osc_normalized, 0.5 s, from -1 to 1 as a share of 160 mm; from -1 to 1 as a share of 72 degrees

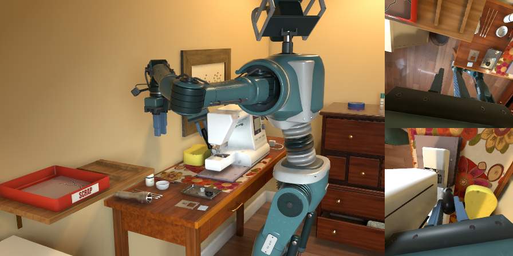R 517 -299 945, -29 -15 -94, 89 32 -33, 25. L 358 328 1095, 1 -1 -100, 1 -100 1, 24. Base. Camera -365 1397 1382, 48 -85 -21, -87 -49 -2

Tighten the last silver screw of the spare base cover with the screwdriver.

[0.012, -0.002, -0.003, -0.236, -0.120, -0.766, 1.00, 0.000, 0.000, 0.000, 0.000, 0.000, 0.000, 0.55, 0.000, 0.000, 0.000]
